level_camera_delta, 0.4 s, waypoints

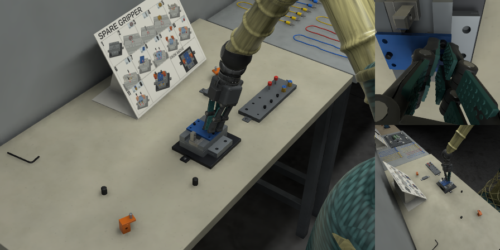R 81 1080 1337, -24 96 -17, 57 0 -82, 8. Base. Camera 1164, 0 63 78, 100 0 0

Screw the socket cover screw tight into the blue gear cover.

R497501509500574500492 B500500500
